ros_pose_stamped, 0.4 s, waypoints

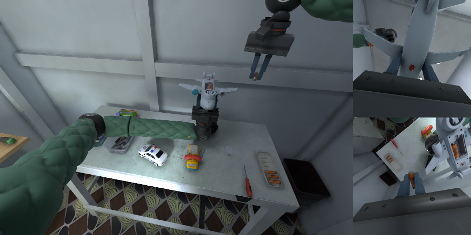R 640 -174 490, 2 0 -100, 34 94 0, 13. L 650 -28 397, 0 0 100, 0 100 0, 51. Base. Head 9 39. Camera 147 11 684, 76 13 -64, 16 -99 0
right_pose: {position: {x: 0.6404, y: -0.1738, z: 0.4904}, orientation: {x: 0.174, y: 0.985, z: 0.000, w: 0.010}}
right_gripper: {position: 0.0135}
left_pose: {position: {x: 0.6500, y: -0.0284, z: 0.3970}, orientation: {x: -0.001, y: 0.000, z: 0.000, w: 1.000}}
left_gripper: {position: 0.0513}
base: {forward: 0.0000, left: 0.0000, turn_left: 0.000}
head: {pan: 0.164, tilt: 0.681}

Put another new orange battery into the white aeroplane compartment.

right_pose: {position: {x: 0.6494, y: -0.0563, z: 0.4791}, orientation: {x: 0.043, y: 0.999, z: 0.003, w: 0.015}}
right_gripper: {position: 0.0105}
left_pose: {position: {x: 0.6504, y: -0.0284, z: 0.3973}, orientation: {x: -0.001, y: -0.001, z: 0.000, w: 1.000}}
left_gripper: {position: 0.0413}
